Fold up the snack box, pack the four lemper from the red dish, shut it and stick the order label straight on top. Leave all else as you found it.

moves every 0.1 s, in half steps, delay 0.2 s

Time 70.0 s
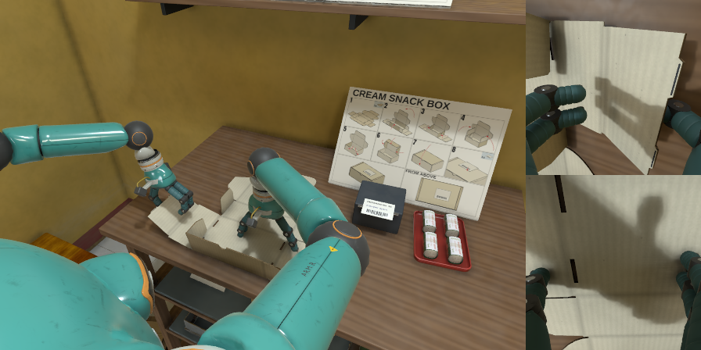C537 R496665403500600500410500543126t500425646i512574646m488574647e521600334 L433658425526596488414528543048t500533630i512468630m488468630e354588397

L499488502499500502500
Rt500505502 L507472498
L519456493
Rm500496501 L531446487
Ri500497502 L541446481
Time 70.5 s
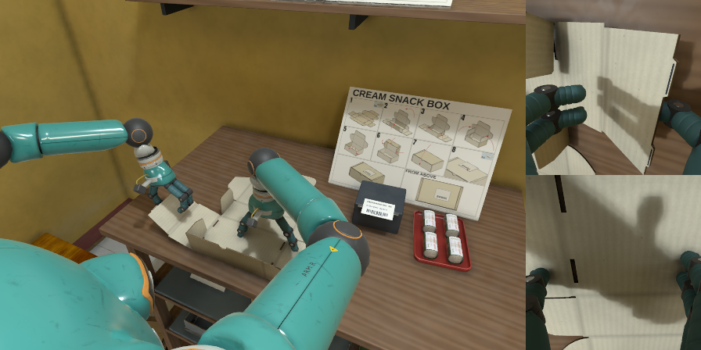C537 R496665403500600500410500543126t500425646i512574646m488574647e522600334 L433655425525596488414528543048t500534630i512468630m488468630e354586397

Rt500505502 L551450476
L558458474
L558468474t500499500
Rt500504502 L556476474e546484508
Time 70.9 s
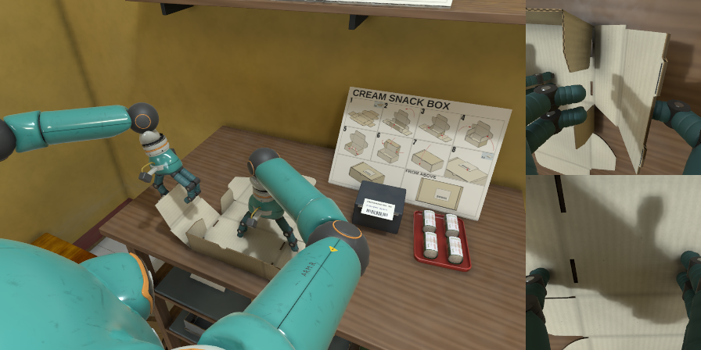C537 R496665403500600500410500543126t500425646i512574647m488574646e521600334 L442643421525596488414528543048t500534630i512468630m488468630e358582398

L551484476t500499501
Ri500496501 L546492481
Rt500504501m500497502 L534498485
L524498491
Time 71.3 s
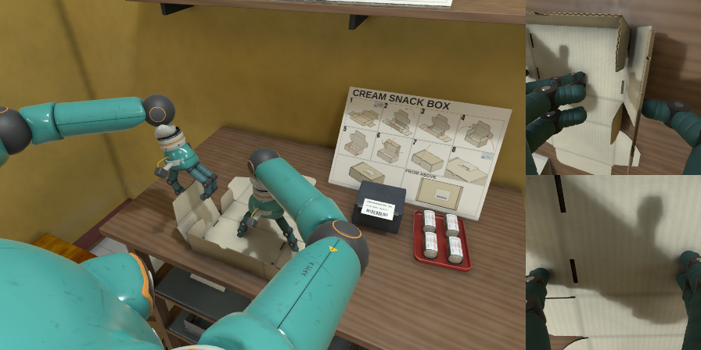C537 R496665403499600500410500543126t500425646i512574647m488574646e521600334 L453637415525596488414528543048t500533630i512468630m488468630e367579400

R500524494
L504502501
Rm500497501 Lt500500501
L494504505
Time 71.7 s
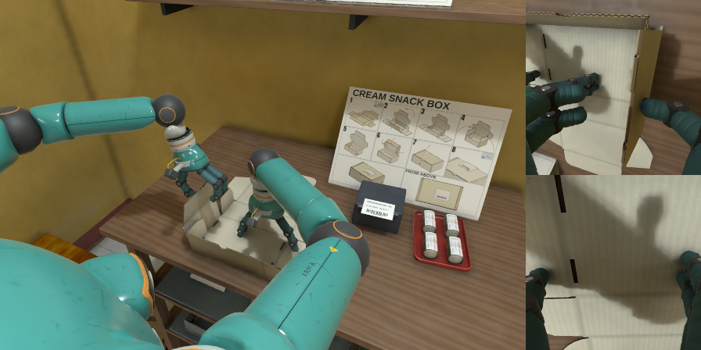C537 R496665403499600500410499543126t500425645i512574647m488574647e522600334 L459636412525596487414528543048t500533631i512468630m488468630e372579400

L477506512
L460508521
L444514533
L432520537
